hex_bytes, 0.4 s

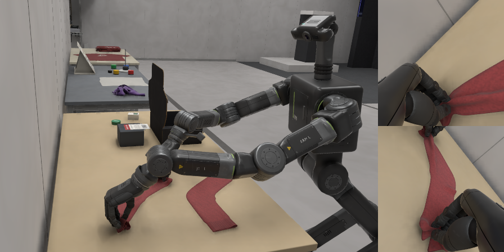R -61 573 1146, -3 100 -2, -74 -4 -67, 0, tips 15 36 125, 22 50 125, 3 47 125, -12 47 122, -28 49 109. L -170 573 863, -3 100 0, 99 3 13, 0, tips 15 -35 124, 22 -48 125, 5 -47 125, -12 -47 122, -28 -49 109. Base. Camera 594, 2 31 95, 100 -5 0

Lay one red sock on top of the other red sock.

819844663800800800FFF8008008007FD7F37F3800800800800800800800800800842819658800800800FFF800800800800800800800800800800800800800800800800800800
